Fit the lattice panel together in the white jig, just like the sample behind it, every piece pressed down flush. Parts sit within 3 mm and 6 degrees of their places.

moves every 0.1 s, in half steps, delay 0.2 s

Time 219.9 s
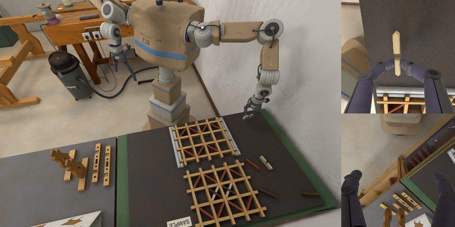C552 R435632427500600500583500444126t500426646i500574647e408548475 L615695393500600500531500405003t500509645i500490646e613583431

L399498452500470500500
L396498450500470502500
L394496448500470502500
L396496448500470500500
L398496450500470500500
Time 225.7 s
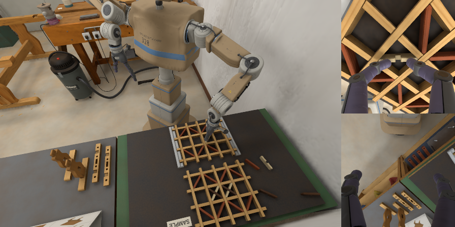C552 R435632426500600500583500444126t500426646i500574647e409548475 L554701364500600500444500417023t500522644i500482644e588603394

hold
L498496502
hold
B497503496
B492509489
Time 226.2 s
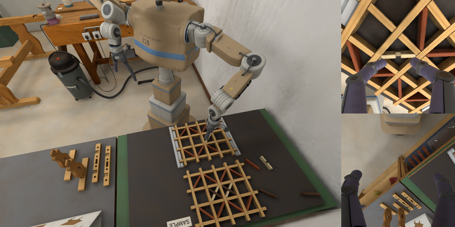C552 R435632427500600500583500444126t500426646i500574647e408548475 L554698364500600500444500417042t500530646i500471647e589601395

B487515480
B482520472
B477526465
B472531459
B470535454
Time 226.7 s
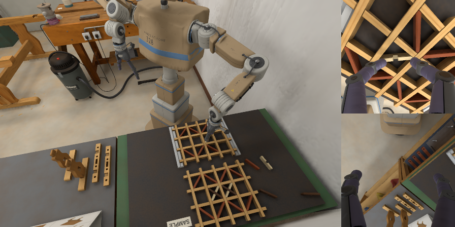C552 R440632432500600500579500439126t500426646i500574647e415548480 L555698361500600500439500421042t500530646i500471647e591601391

B467538450
B465541446
B464542445
B465541446
B465541446
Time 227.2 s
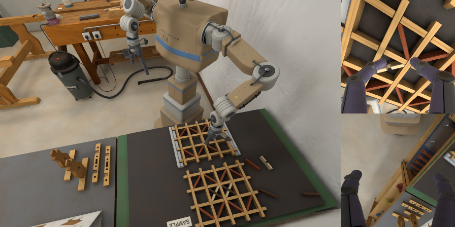C552 R456632443500600500567500425126t500426646i500574647e439548495 L555698353500600500426500433042t500530646i500471647e596601376

B467538450
B470535454
B473532458
B476527464
B480522471
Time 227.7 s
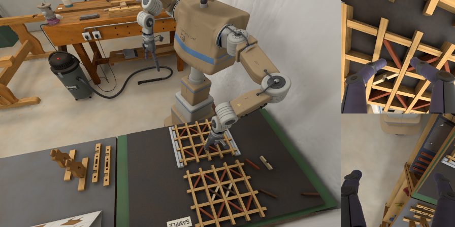C552 R475632453500600500550500414126t500426646i500574647e471548508 L554698345500600500414500449042t500530646i500471647e599601357

B486516479
B491510486
hold
hold
hold
